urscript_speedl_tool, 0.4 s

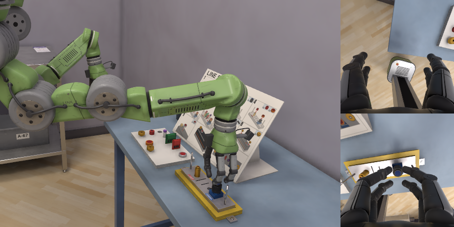R 167 508 801, 0 100 0, 32 0 -95, 20, tips 18 -18 146, 18 18 146, -18 18 146, -18 -18 147. L -261 491 1345, 21 98 -3, 57 -15 -81, 126, tips 18 74 147, 18 -74 147, -18 -74 147, -18 74 147. Base. Camera 598, 2 38 93, 100 -6 0

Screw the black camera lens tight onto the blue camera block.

speedl(in_tool([0.000, 0.002, 0.047, 0.00, 0.00, -0.30]), a=5) # right
rq_move(216) # right
set_thumb([0.000, 0.000, 0.000]) # right
set_index([0.000, 0.000, 0.000]) # right
set_middle([0.000, 0.000, 0.000]) # right
set_ring([0.000, 0.000, 0.000]) # right
speedl(in_tool([0.000, 0.000, 0.000, 0.00, 0.00, 0.00]), a=5) # left
rq_move(0) # left
set_thumb([0.000, 0.000, 0.000]) # left
set_index([0.000, 0.000, 0.000]) # left
set_middle([0.000, 0.000, 0.000]) # left
set_ring([0.000, 0.000, 0.000]) # left
set_base([0.000, 0.000, 0.000])
